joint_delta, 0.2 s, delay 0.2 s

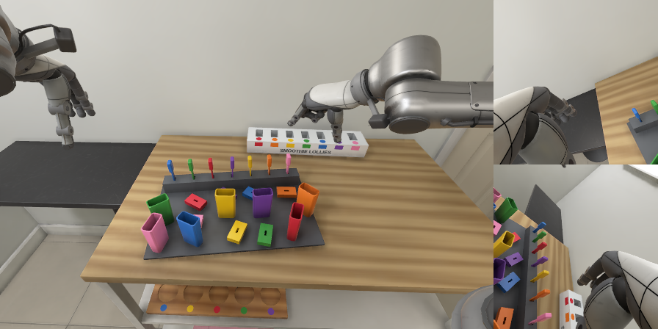R joints 55 103 -50 138 70 -41 22, 556 -335 1054, 33 -12 -94, 72 67 16, 71, tips 9 -10 133, 17 108 136, 7 47 81, -10 43 72. L joints 79 56 -45 124 68 -103 76, 612 152 1127, 0 0 -100, -100 0 0, 104, tips 9 10 133, 25 -112 135, 7 -113 135, -11 -113 131. Torso joints 643. Base. Head -18 39. Camera 136 -28 1353, 73 -24 -63, -31 -95 0

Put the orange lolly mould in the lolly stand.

R506499498514621426614499t500500500i500505498m500500500r500500500 B500500500 E501500
